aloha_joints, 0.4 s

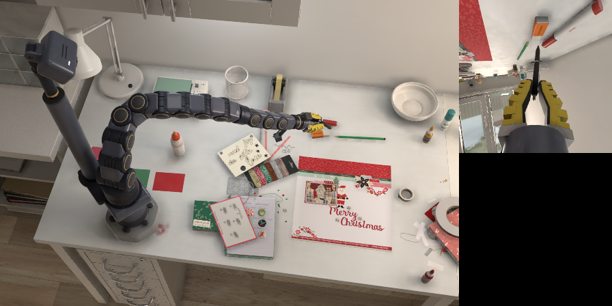R joints -37 24 36 12 125 3 -136, 640 -127 120, 83 -19 -53, 36 90 23, 6. Camera -135 -776 1501, 29 45 -85, 81 -59 -3
[-0.642, 0.418, 0.633, 0.212, 2.183, 0.058, -2.375, 0.07]

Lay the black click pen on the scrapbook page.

[-0.542, 0.379, 0.630, 0.247, 2.436, 0.071, -2.468, 0.00]
